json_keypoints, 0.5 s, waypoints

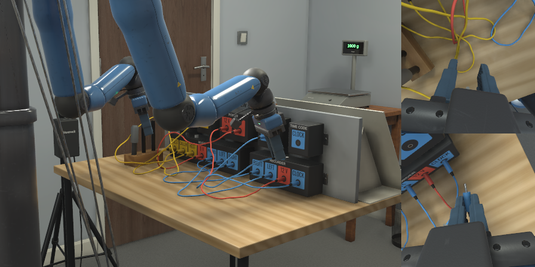R 599 -127 145, 33 -10 -94, -29 -96 -1, 10. L 465 378 152, 23 -13 -96, -48 -88 0, 34. Base. Camera -463 -1266 500, 56 81 -19, 82 -57 0
{"right": {"points": [559.4, -115.9, 257.7, 603.3, -113.0, 145.0, 594.4, -141.8, 144.9]}, "left": {"points": [437.4, 393.6, 267.5, 452.1, 354.6, 151.7, 478.1, 402.2, 151.7]}, "base": [0.0, 0.0, 0.000]}

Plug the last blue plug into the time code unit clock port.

{"right": {"points": [590.9, -112.7, 283.8, 631.3, -100.0, 171.1, 632.3, -120.4, 171.0]}, "left": {"points": [437.7, 393.5, 267.2, 452.4, 354.5, 151.4, 478.4, 402.1, 151.4]}, "base": [-0.1, -0.1, 0.000]}
